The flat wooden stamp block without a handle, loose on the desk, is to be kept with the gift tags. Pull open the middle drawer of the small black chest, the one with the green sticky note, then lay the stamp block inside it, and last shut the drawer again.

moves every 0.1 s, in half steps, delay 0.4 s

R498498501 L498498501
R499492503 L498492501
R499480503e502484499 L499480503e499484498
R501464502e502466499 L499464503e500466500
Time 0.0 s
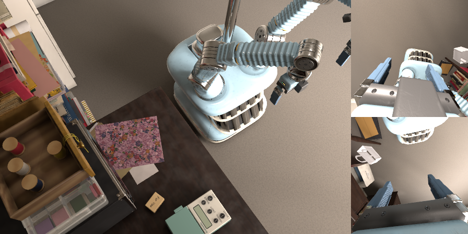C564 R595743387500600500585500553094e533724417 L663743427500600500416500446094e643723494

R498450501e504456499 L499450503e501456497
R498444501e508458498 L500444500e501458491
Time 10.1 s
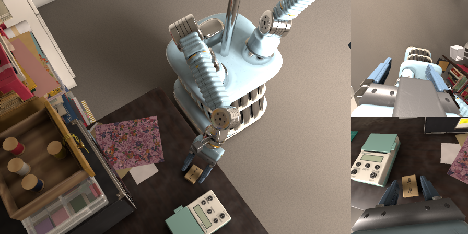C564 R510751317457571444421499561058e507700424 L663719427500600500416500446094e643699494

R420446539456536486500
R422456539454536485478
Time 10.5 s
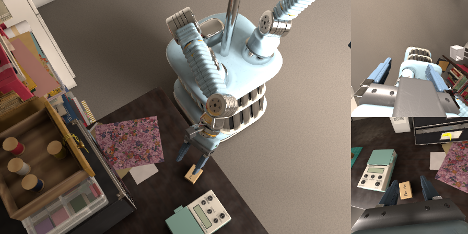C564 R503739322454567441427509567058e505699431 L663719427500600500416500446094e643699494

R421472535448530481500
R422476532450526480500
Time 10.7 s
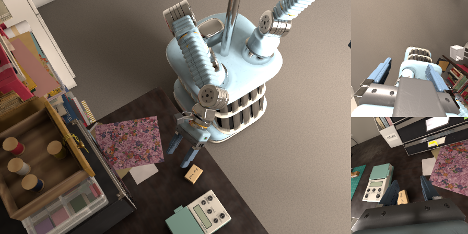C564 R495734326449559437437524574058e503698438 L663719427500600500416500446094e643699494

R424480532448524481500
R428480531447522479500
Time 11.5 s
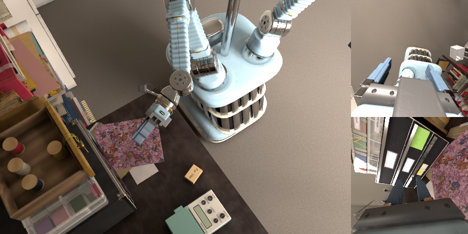C564 R463725339436524427478585548036e502699460 L663719427500600500416500446094e643699493

R469492501467504487500
R481492500474504491500
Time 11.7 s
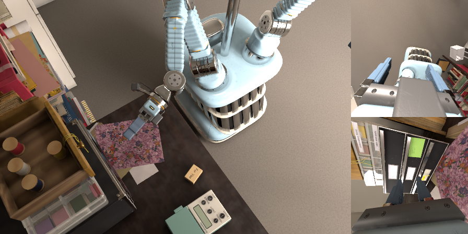C564 R456724341434515427487594531036e502699462 L663719427500600500416500446094e643699493

R492494500486502494500
R496496501
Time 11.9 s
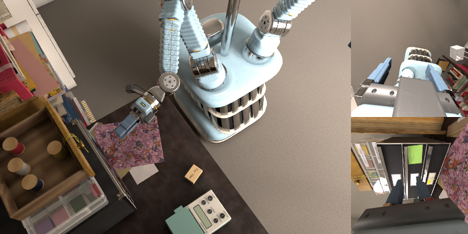C564 R451723342433507426495599515036e499700463 L663719427500600500416500446094e643699493

hold
hold
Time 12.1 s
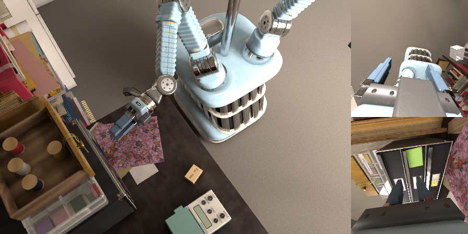C564 R448722342432502427499600504036e497701462 L663719427500600500416500446094e643699493

hold
R491494492501500502492
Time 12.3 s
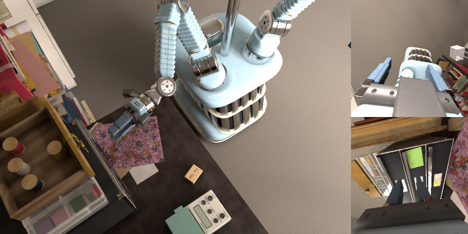C564 R447722341432500427501600500036e496701461 L663719427500600500416500446094e643699493

R480494481
R470494470500498500500
R465492467
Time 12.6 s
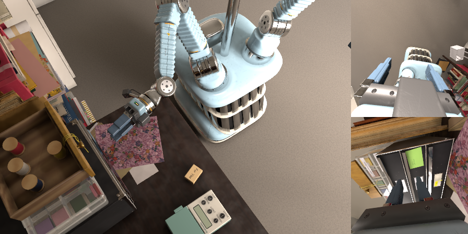C564 R447722341432501427501600500036e496701461 L663719427500600500416500446094e643699493

R468494470
R476494476
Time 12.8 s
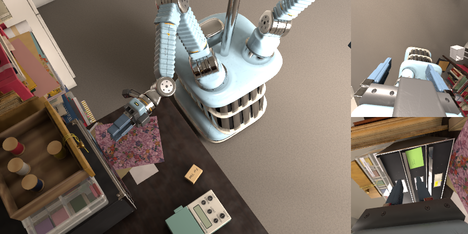C564 R446722341432500427500600500035e496701460 L663719427500600500416500446094e643699493

R485494486
R492496494499500503472
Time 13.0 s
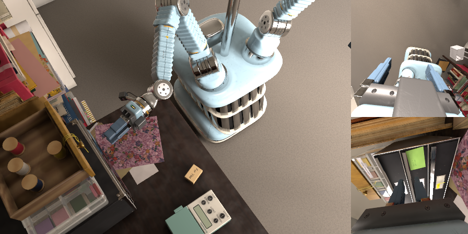C564 R443722337432500427500600500028e496700457 L663719427500600500416500446094e643699493

R496498499
R497496499500500500500
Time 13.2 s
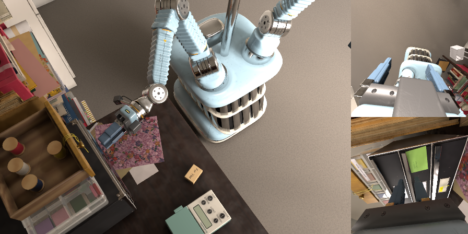C564 R440722334432500426500600500028e496700453 L663719427500600500416500446094e643699493

hold
hold
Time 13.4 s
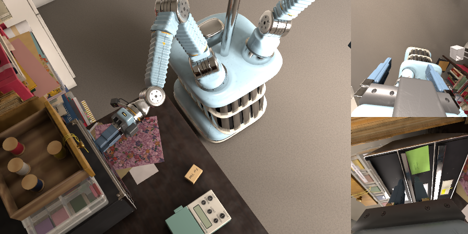C564 R438721332432500426500600500028e496700450 L663719427500600500416500446094e643699494

hold
hold
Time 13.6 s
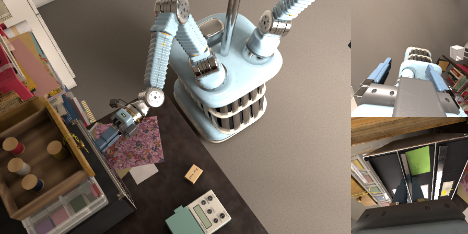C564 R437722331432500426499600500011e496700449 L663719427500600500416500446094e643699494

R509494508
R522494516
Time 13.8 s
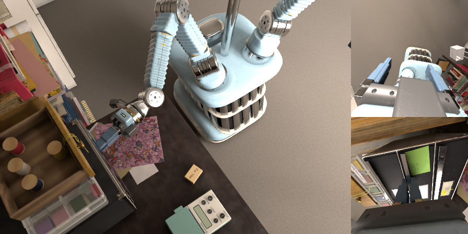C564 R437722331432500426500600500011e496700449 L663719427500600500416500446094e643699493

R540494529
R554494540
R570496550
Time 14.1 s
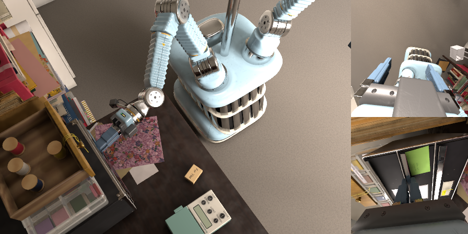C564 R437722331432500426500600500010e496700449 L663719427500600500416500446094e643699493

R578496557
R581496559
